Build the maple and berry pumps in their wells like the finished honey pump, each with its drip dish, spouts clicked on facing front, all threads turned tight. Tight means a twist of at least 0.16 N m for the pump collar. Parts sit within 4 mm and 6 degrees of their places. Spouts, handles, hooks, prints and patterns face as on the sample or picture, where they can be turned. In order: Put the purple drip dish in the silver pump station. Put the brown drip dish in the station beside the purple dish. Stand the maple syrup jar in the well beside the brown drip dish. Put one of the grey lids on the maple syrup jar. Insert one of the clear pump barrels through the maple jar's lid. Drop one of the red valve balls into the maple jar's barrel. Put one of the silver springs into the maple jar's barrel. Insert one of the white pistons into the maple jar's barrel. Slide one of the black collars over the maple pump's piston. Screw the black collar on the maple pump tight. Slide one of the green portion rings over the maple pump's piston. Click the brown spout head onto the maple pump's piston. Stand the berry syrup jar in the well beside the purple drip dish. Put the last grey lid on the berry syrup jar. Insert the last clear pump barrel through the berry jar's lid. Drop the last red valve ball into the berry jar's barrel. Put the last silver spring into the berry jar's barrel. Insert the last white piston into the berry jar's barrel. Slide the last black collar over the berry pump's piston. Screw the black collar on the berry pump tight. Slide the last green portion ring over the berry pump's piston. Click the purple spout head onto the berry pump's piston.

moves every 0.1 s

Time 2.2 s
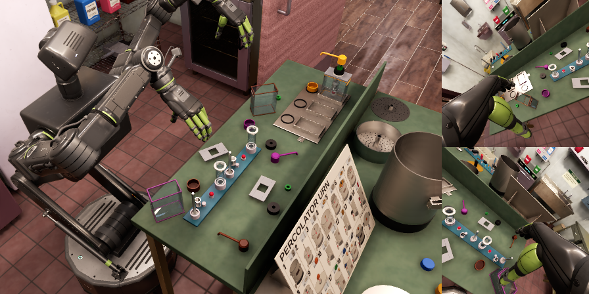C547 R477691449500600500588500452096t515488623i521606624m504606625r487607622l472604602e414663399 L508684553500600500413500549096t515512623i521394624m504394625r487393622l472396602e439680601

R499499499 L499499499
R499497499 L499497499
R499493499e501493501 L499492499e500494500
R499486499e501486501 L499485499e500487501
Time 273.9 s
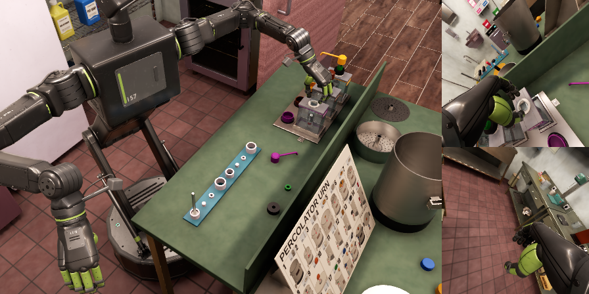C547 R429702346500600500530500405050t515514624i521579625m504580625r488580622l473582609e352664400 L585725524503600500420503560033t516477624i524429626m506429625r490459566l479461559e520685601

L499489500
L494480495e503502497
L485473486
L475476476t500497500i500502500m500501500
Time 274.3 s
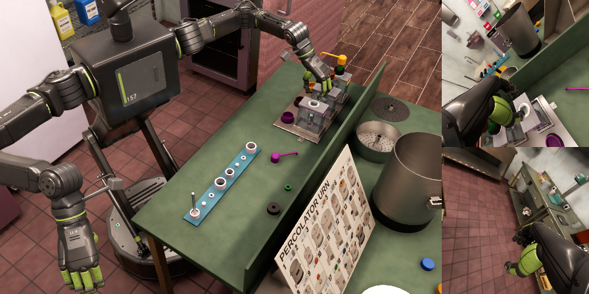C547 R429702346500600500530500405050t515514624i521579625m504580625r488580622l473582609e352664400 L582718522504600500420503560033t516477624i524429626m506429625r490460566l479461559e522685600

L467486468t500491498i499505499m500504499r500500499l500499499
L462496463t500497500i500503500m500502500r500500501l500499500
L460501461t500491498i499505499m500505499r500500498l500499499
L460504462500500501500t499500500i500501500m500501500r500500501l500500501
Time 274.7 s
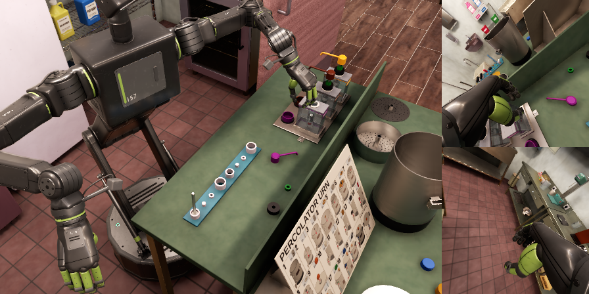C547 R429702346500600500530500405050t515514624i521579625m504580625r488580622l473582609e352664400 L565715504504600501420503560021t516469623i523434625m506433625r490460565l479460559e528679595

L459505462t499503500i500499500
L459505462499499501500t499506502m500498501r500500501
L459505462t500504501
L459505463e524474451
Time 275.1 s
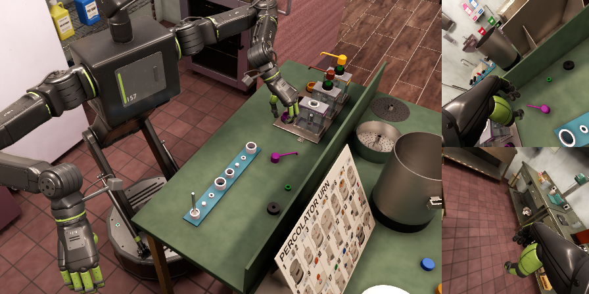C547 R429702346500600500530500405050t515514624i521579625m504580625r488580622l473582609e352664400 L547718487503600500420503559027t515474624i523432625m506432625r490460566l478461560e539671581

L459504463e522472444
L460503464500499500500
L459505464500499501500
L459505464
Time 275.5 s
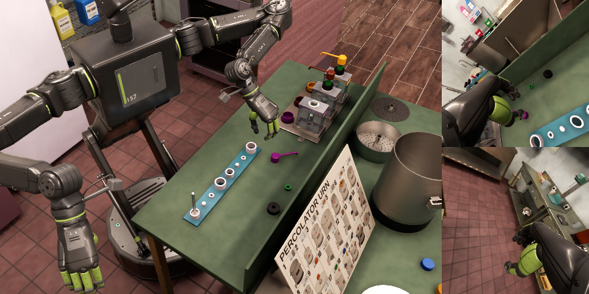C547 R429702346500600500530500405050t515514624i521579625m504580625r488580622l473582609e352664400 L530720471503600500419502558027t515474624i523432625m506432625r490460566l478461560e548660554

L458504464e501485429
L458504464e495487430
L458504465e489493432
L458505465499499501500e484498435
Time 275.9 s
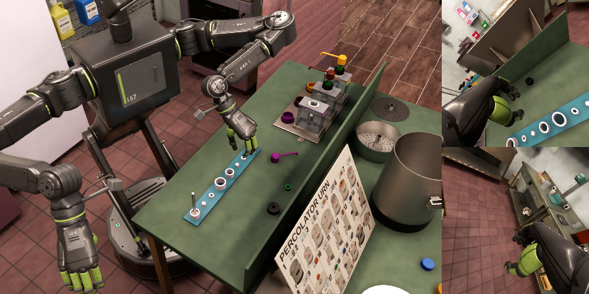C547 R429702346500600500530500405050t515514624i521579625m504580625r488580622l473582609e351664400 L514722456503600500419502558027t515474624i523432625m506432625r490460566l478461560e546655523

L458504465e478499438
L459504466e474501443
L458504466e471504447
L459505466e469506452
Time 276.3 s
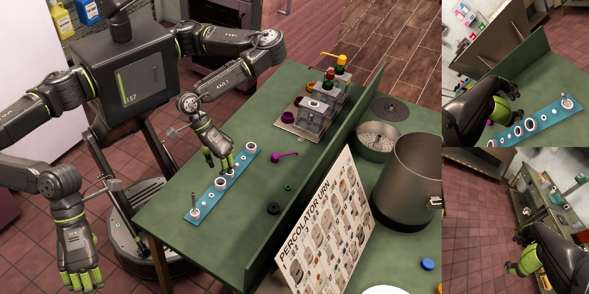C547 R429703346500600500530500405050t515514624i521579625m504580625r488580622l473582609e351664400 L493725438502600500418502558027t515474624i523432625m506432625r490460566l478461560e535656497

L460505467e467507457
L464504471e468506464
L471502476499499501500e472504473
L479501483e478503481
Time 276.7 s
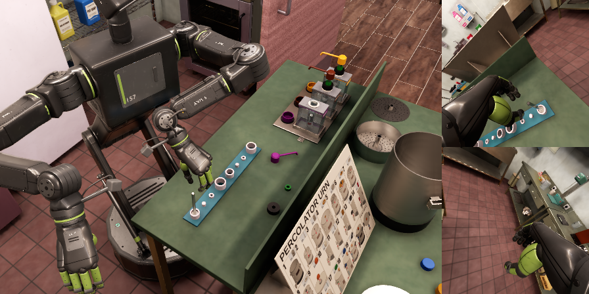C547 R428703346500600500530500405050t515514624i521579625m504580625r488580622l473582609e351664400 L479727426501600500418501557027t515474624i523432625m506432625r490460566l478461560e521658481

L486501490e486504488
L493500495
hold
hold
hold
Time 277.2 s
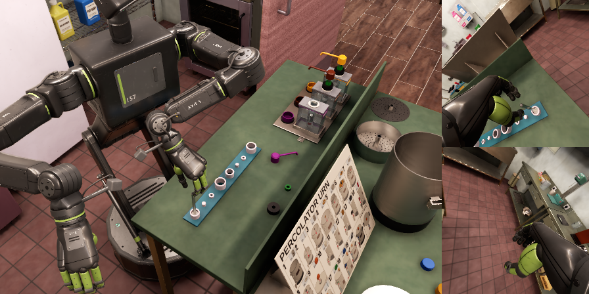C547 R429702346500600500530500405050t515514624i521579625m504580625r488580622l473582609e352664400 L476727423501600499418501557027t515474624i523432625m506432625r490460566l478461560e517659478

hold
hold
L501499503
hold
L501499502
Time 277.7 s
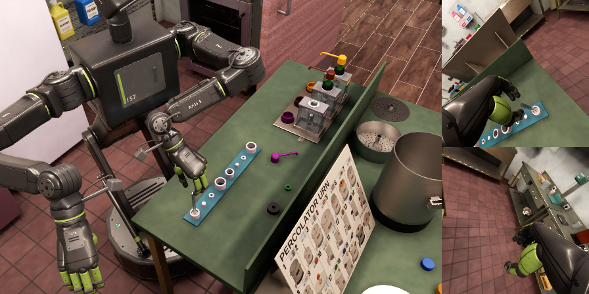C547 R429702346500600500530500405050t515514624i521579625m504580625r488580622l473582609e352664400 L476727424501600499418501557027t515474624i523432625m506432625r490460566l478461560e518659478

hold
hold
L500504501t500498500m500501500
L500510501t501493499i500502500m500503499r500500498l500500499
L501514501t500498500i501500500m500501500r500501500l501500500
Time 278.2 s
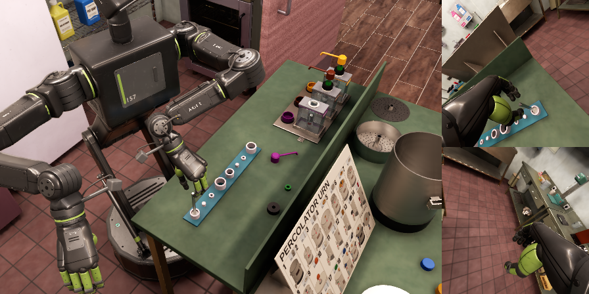C547 R429702346500600500530500405050t515514624i521579625m504580625r488580622l473582609e352664400 L476730424501600499418501557022t515471624i523433625m506434625r490460565l478461559e518661478

L501515501t500495499i500502500m500503499r500500499l501500499
L500512502t500501500i501500500m499500500r500500501l500500501
L500509502t500496499i500502499m500502499r500499499l500500499
L500504501t500501501i500503500m500501501r500500501l500500501
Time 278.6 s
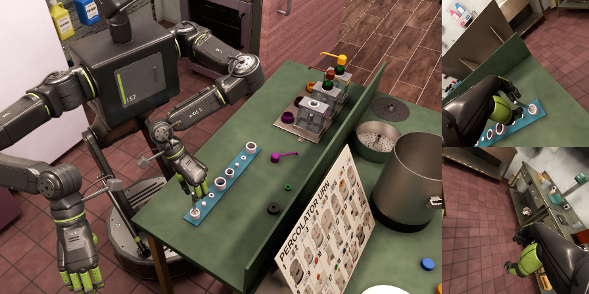C547 R429702346500600500530500405050t515514624i521579625m504580625r488580622l473582609e352664400 L476736423501600499418501557019t515468623i524435625m506435624r490460565l479461559e517664477

L500501501t500499500i499501500m500501500r499500500l501500500
Lt500495499i499503500m500503499r500500498l500500498
Lt500499500i500499500m500501500r500500501l500501500
Lt500496500i500502500m500502500r500500499l500500499
Lt500499501i501503500m500503501r500500502l500500501
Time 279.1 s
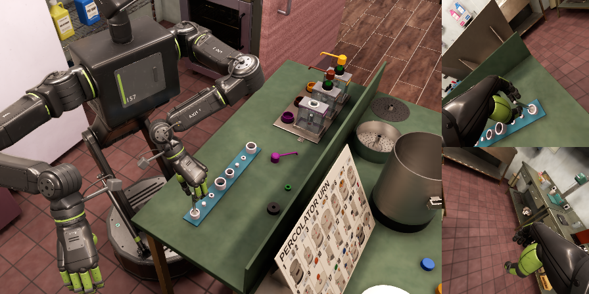C547 R429702346500600500530500405050t515514624i521579625m504580625r488580622l473582609e352664400 L476736423501600499418501557015t515466624i523436625m506437625r490460565l479461559e517665477

Lm500504501r500500501
Lt500498500i500504500m500504500
Lt499497500i500504500m500505500
Lt499496500m500505499
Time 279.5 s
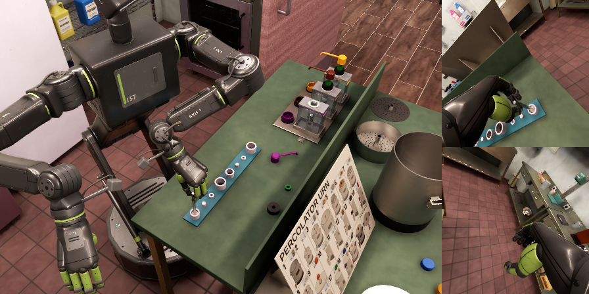C547 R429702346500600500530500405050t515514624i521579625m504580625r488580622l473582609e352664400 L476736423501600499418501557007t515464624i524441625m506442625r490460566l478461559e517665477

Li500504500m500505500
Lt500501500i500504500m500501500
hold
Li500504501m500499500
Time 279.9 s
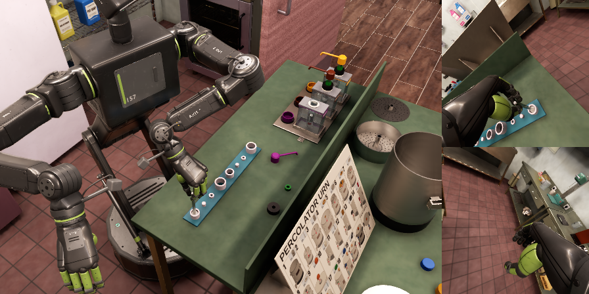C547 R429702346500600500530500405050t515514624i521579625m504580625r488580622l473582609e352664400 L476736423501600499418501557004t515464624i524445625m506444626r490460566l478461559e517665477

Lt500499500m500501500
Lt500495499i499501499m500503499r500500499
Lt501490497i498502497m500505497r500500497l501500498
Lt501489496i499502497m500505497
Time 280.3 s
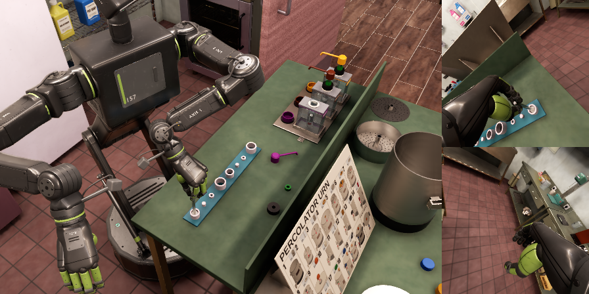C547 R429702346500600500530500405050t515514624i521579625m504580625r488580622l473582609e352664400 L476736423501600499418501557002t515463624i523447625m506445625r490460565l478461559e517665477

Lt501490497i499504498m500505498r500500497l501499497
Lt499495499i500504499m500504499r500500497
Lr500500497l500500498
Li499503499r500500497l500500498
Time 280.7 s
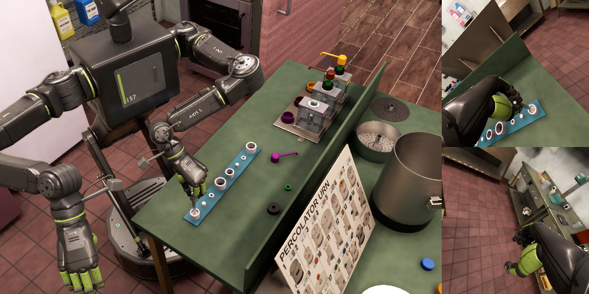C547 R429702346500600500530500405050t515514624i521579625m504580625r488580622l473582609e352664400 L476736423501600499418501557001t516462624i524447625m507445625r490460562l479460556e517665477

L500498502t499494498r500500497l500500498
L500492502
L501484502r500499498l500499498
L504473504
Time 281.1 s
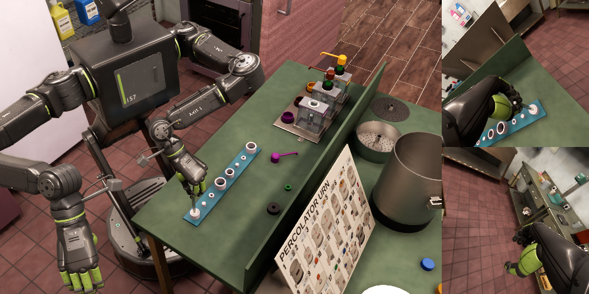C547 R429702346500600500530500405050t515514624i521579625m504580625r488580622l473582609e352664400 L476733424501600499418501557001t516462624i523447625m507445625r490460559l479460553e518663477

L509464509500499499500e506477510
L519464519500497500500i500502500r500498499e516475520
L530471529500496500500
L537480535501495500500
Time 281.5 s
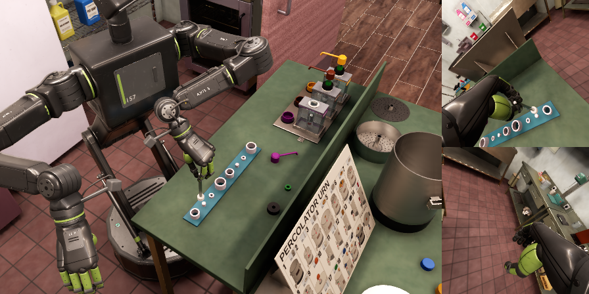C547 R428703346500600500530500405050t515514624i521579625m504580625r488580622l473582609e352664400 L484719431502600499416502554001t516462624i524446625m507445625r490458557l478459552e525654486

L538485537501495500500t499492498i499503499m499505498
L538489536500495500500t499491497m499506497r499499499l500499499
L539490536500494500500t499492498i499502499m499505498e526494545
L539489537500494500500t499494498e522493548
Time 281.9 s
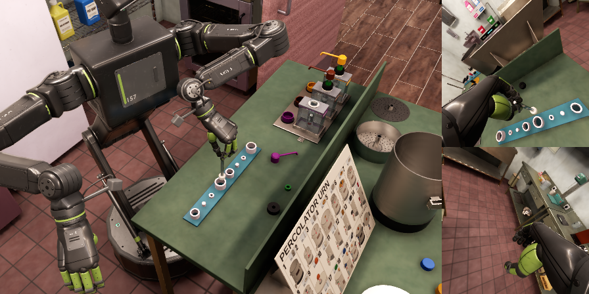C547 R429702346500600500530500405050t515514624i521579625m504580625r488580622l473582609e351664400 L499714445501600499412501548000t516461624i524447625m506446625r490457557l478458552e538651505

L538489538501495500500t499493498
L538490537501495500500t499492497i499503499m500505497
L539490537500494500500t499491497m500506497
L539490537500494500500i500504499r500500499
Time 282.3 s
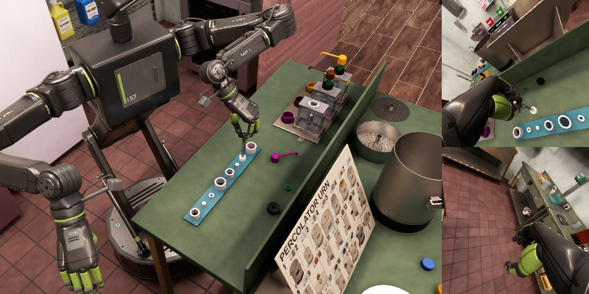C547 R429702346500600500530500405050t515514624i521579625m504580625r488580622l473582609e351664400 L518709463501600499408501539000t515461624i523446625m506446625r490457556l478458551e546652529

L539490537500495500500t498492497e505508559
L539489537500495500500t498491497e500509559
L539489537501495499500i499503499
L539490537501494499500i499502499
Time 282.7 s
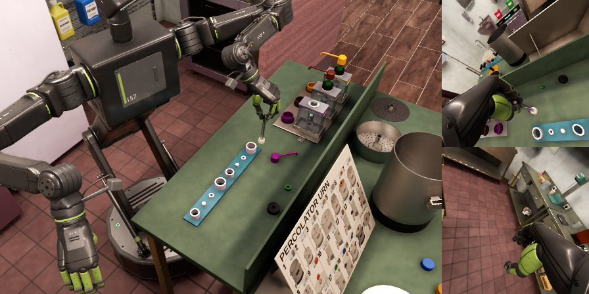C547 R429702346500600500530500405050t515514624i521579625m504580625r488580622l473582609e351664400 L535705479501600500405501532000t515461624i524448625m506446625r490457556l478458551e547657556

L539490536500494500500m500507497
L538489536500495500500
L538489536500495499500
L538490536500494499500
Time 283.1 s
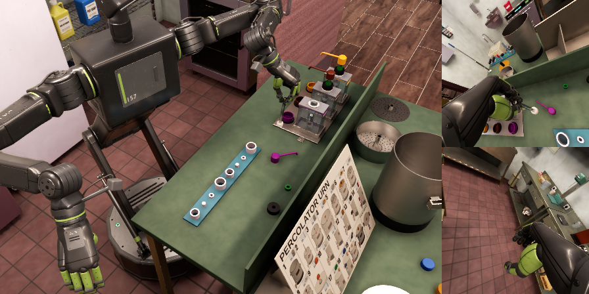C547 R429702346500600500530500405050t515514624i521579625m504580625r488580622l473582609e352664400 L552701495501600500403501524000t515461624i524447625m506445626r490457556l478458551e541666576

L538490536500494500500
L539489537500495500500
L539489536500495499500
L537491535500495499500
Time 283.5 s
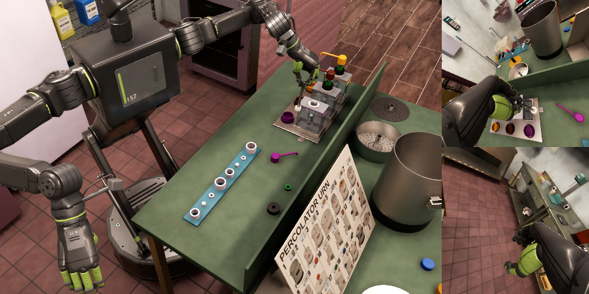C547 R429702346500600500530500405050t515514624i521579625m504580625r488580622l473582609e352664400 L569697511500600499401501516000t515461624i524447625m506445626r490457556l478458551e534673587

L535493534501495499500
L529497529501495499500
L522502522500496499500
Re499500500 L514505514e496508504
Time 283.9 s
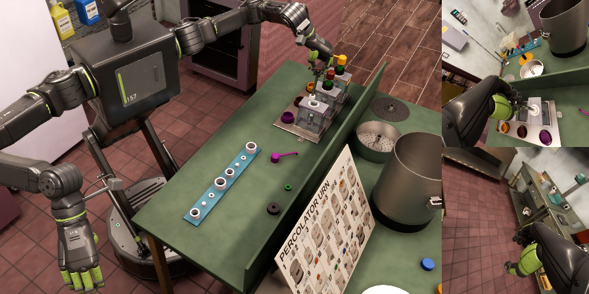C547 R429702346500600500530500405050t515514624i521579625m504580625r488580622l473582609e352664400 L583696523501600500400501509000t515461624i524447625m506445626r490457556l478458551e531676592

L506506507500499500500t498494498i499501499m500506497
L501503502r500500501
hold
Lt498493498m499506497
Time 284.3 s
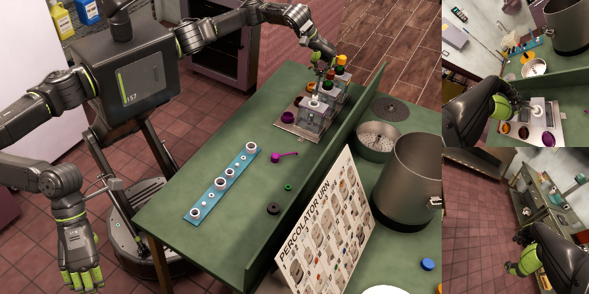C547 R429702346500600500530500405050t515514624i521579625m504580625r488580622l473582609e352664400 L585698525501600500400501508000t515462624i523447625m507445626r490457557l478458551e530678593

hold
hold
hold
hold
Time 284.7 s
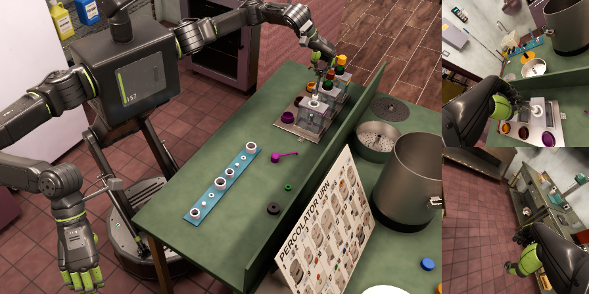C547 R429702346500600500530500405050t515514624i521579625m504580625r488580622l473582609e352664400 L584698525501600500400501508000t515461624i523447625m506446625r490457557l478458551e530678593

L498498499
hold
hold
hold
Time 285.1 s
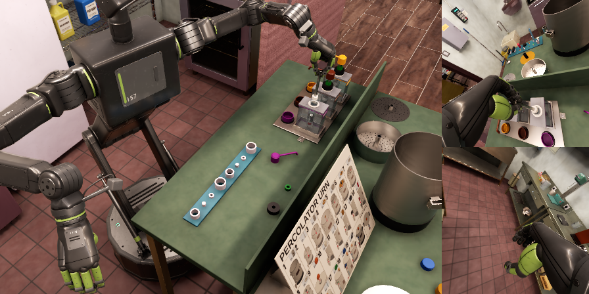C547 R429702346500600500530500405050t515514624i521579625m504580625r488580622l473582609e352664400 L584698524501600500400501508000t515461624i523447625m506446625r490457557l478458551e530678592

hold
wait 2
L499500501
L499502501501501499500
L499503500502502499500
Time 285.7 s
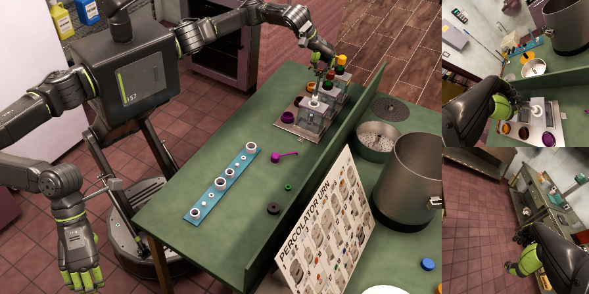C547 R429702346500600500530500405050t515514624i521579625m504580625r488580622l473582609e352664400 L584698525501600500400501509000t515461624i523447625m506446625r490457557l478458551e530678593

L499503500502502499500
L499502500502502499500
L499502501
L500501500
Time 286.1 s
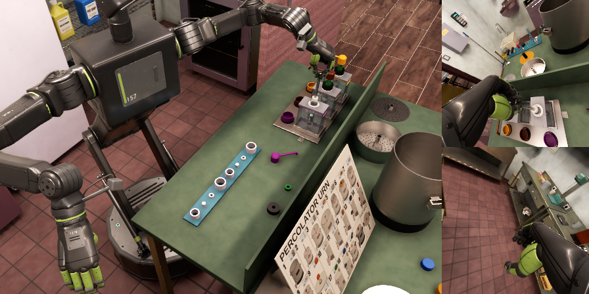C547 R429702346500600500530500405050t515514624i521579625m504580625r488580622l473582609e352664400 L584700525502600503401502512000t515461624i523447625m506446625r490457557l478458551e530678593

L500501500500501500500
L499501500
L499502501500500500500
L499503501
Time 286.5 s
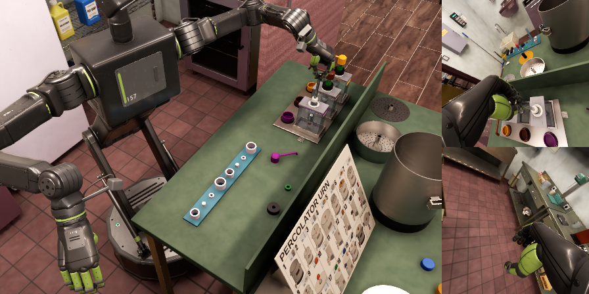C547 R429702346500600500530500405050t515514624i521579625m504580625r488580622l473582609e352664400 L585701524502600503401502512000t515461624i523447625m506446625r490457557l478458551e530678593

L499503501
L499503501
Lt499492497i500502500l501501501
Lt499491497m500507497
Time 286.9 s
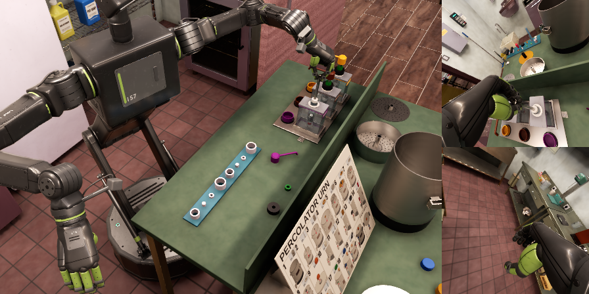C547 R429702346500600500530500405050t515514624i521579625m504580625r488580622l473582609e352664400 L584702525503600503401502512000t515461624i524447625m506446625r490457557l478459552e530678593

L499499500t499490496i500503499m500508496l501500500
Lr500500499l500499499
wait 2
L499499501i499502500
hold
L499501501t499493498i499501500m499506497
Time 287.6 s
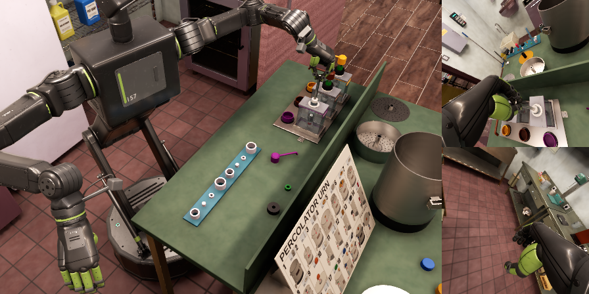C547 R429702346500600500530500405050t515514624i521579625m504580625r488580622l473582609e352664400 L584702525502600503401502512000t515461624i524447625m507446625r490457556l478458551e530678593

L499505500
L499511500500501500500t499492497i499502499
L499518501t499491497m500507497
L499523502500501501500t499490497i499503499
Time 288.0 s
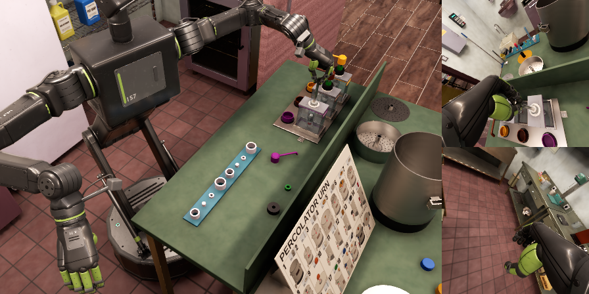C547 R429702346500600500530500405050t515514624i521579625m504580625r488580622l473582609e352664400 L584706524503600503401502513000t515461624i524447625m506446625r490457556l478458551e529679594

L500525501500502501500
L500523501m499507497
L499520501500501500500
L499517501500501500500
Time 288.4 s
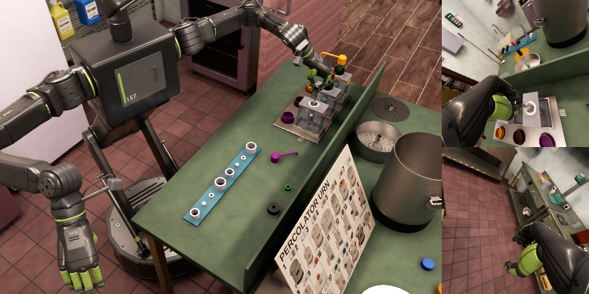C547 R429702346500600500530500405050t515514624i521579625m504580625r488580622l473582609e352664400 L584715524503600503401502516000t515461624i523447625m506446625r490457556l478458551e527680596

L500514501
L500511501t501490497i499504498m500505498
L500509501
L499507501
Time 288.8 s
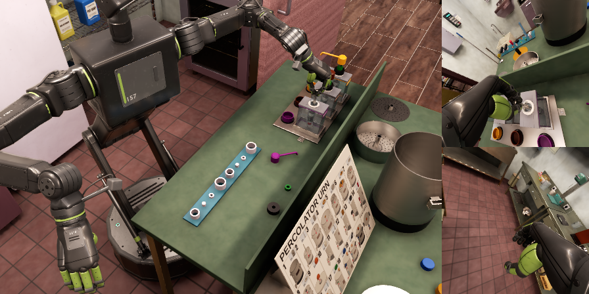C547 R429702346500600500530500405050t515514624i521579625m504580625r488580622l473582609e352664400 L585719524503600503401502516000t516461624i523447625m506446625r490457556l478458551e527680596

L499505501
hold
hold
L500502501t500489496i499505498m500507497
L500500501m500506497
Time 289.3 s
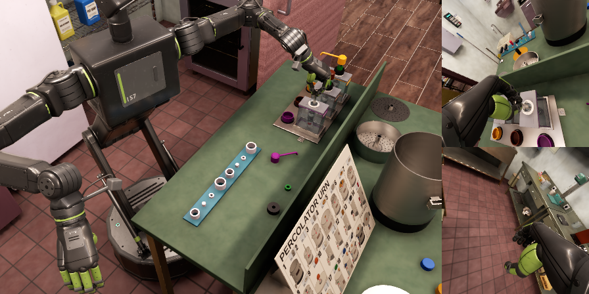C547 R429702346500600500530500405050t515514624i521579625m504580625r488580622l473582609e352664400 L585719524503600503401502516000t516461624i524447625m506446625r490457556l478458551e526680596

Lt500496499i500502499m500502499
Lt500501500i500499500m500499500
Lt500503500i500496500m500497500
Lt500505500i500495500m500495500
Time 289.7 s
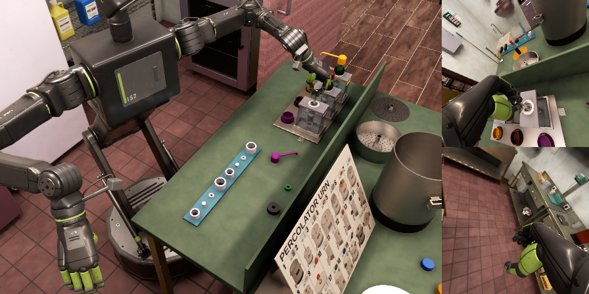C547 R429702346500600500530500405050t515514624i521579625m504580625r488580622l473582609e352664400 L585719524502600503401502516004t516463624i524445625m506444625r490457556l478458551e527680596

Lt499512500i500487500m500487500r500501502l501502502
Lt499510500i499487500m500488500r500502506l500501503
Li500492500m500493500r500501504l501502505
Lt500502500m500499500r500501503l500501503
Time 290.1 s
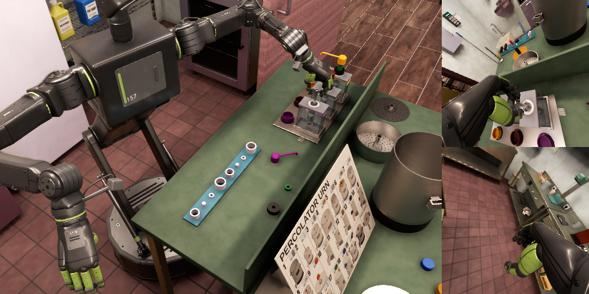C547 R429702346500600500530500405050t515514624i521579625m504580625r488580622l473582609e352664400 L585719524502600503401502516026t515473624i523432625m506432625r490459561l478460554e527680596

Lr500500502l501502503
L499498501l501501503
L499492501i500501501r500500502
L498485498r500500502l500500502
L493481486500499500500r500500502
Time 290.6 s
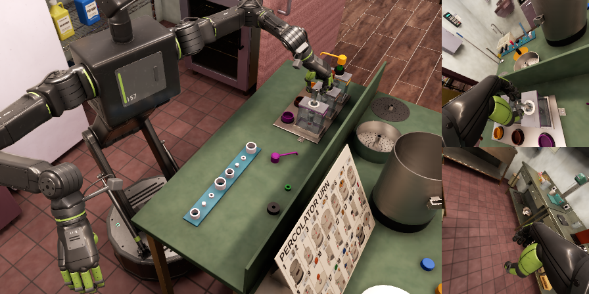C547 R429702346500600500530500405050t515514624i521579625m504580625r488580622l473582609e352664400 L585717525502600503401502516026t515473624i524433625m506433625r490459563l479461558e527680596

L487482473500497500500t500506500i500494500m500494500r500500502l500500501
L482495462500496500500t500516500i500483500m500484500
L478510456499496500500r500501501
L477519454499495500500
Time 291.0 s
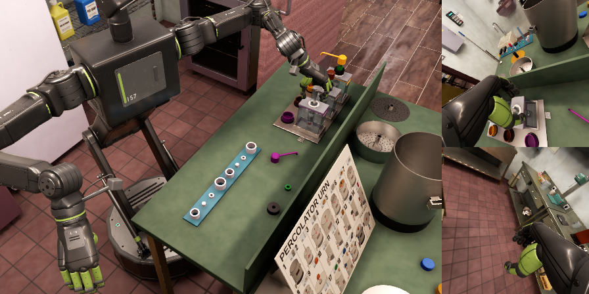C547 R429702346500600500530500405050t515514624i521579625m504580625r488580622l473582609e352664400 L578714509502600503401502511051t515485625i524420626m506420625r490459565l479461559e536673586

L478521455500495500500e524481457
L478522455500495501500e523482452
L478521456499495500500e519486448
L477523456499496500500e515490445
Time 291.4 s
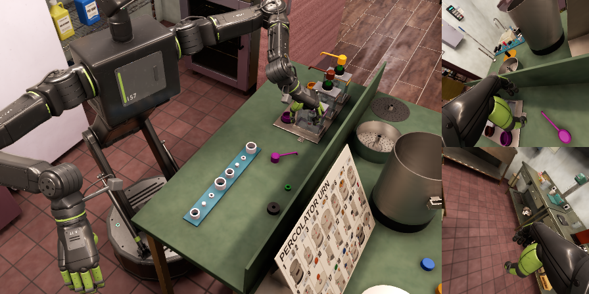C547 R429702346500600500530500405050t515514624i521579625m504580625r488580622l473582609e352664400 L568724489502600503400502503058t515489624i524417626m506417625r490460566l479461559e546666565

L478521456499496500500
L478520455499495500500
L478522455499495500500
L478522456499495500500
